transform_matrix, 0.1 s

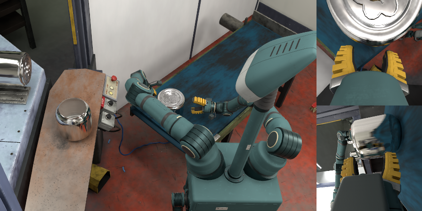R 598 103 106, 12 99 0, 0 0 -100, 63. L 612 333 124, -3 -46 -89, -100 7 0, 62. Camera -855 435 1812, 65 -6 -76, -2 -100 6
right matrix: 0.993 -0.005 0.118 0.598 -0.118 -0.002 0.993 0.103 -0.005 -1.000 -0.003 0.106; gripper: 0.063
left matrix: -0.059 -0.998 -0.031 0.612 -0.887 0.066 -0.456 0.333 0.457 0.001 -0.889 0.124; gripper: 0.062

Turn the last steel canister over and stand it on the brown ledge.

right matrix: 0.993 -0.005 0.121 0.598 -0.121 -0.003 0.993 0.115 -0.005 -1.000 -0.004 0.096; gripper: 0.062
left matrix: -0.059 -0.998 -0.029 0.611 -0.888 0.066 -0.454 0.321 0.455 -0.001 -0.890 0.103; gripper: 0.061
